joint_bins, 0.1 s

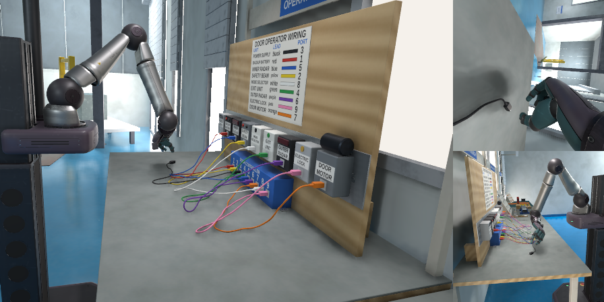R joints -30 50 -28 117 -82 -75 -38, 446 215 72, 54 48 -69, -66 75 0, 16, tips 15 25 124, 15 69 125, 6 43 74, -10 40 66, -21 39 59. Torso joints 718. Base. Camera 228 -1247 392, 32 93 -21, 95 -31 6

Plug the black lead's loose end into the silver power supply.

129 137 132 122 134 129 124 43 128 128 128 128 128 128 128 128 128 128 128 128 128 128 128 128 128 128 128
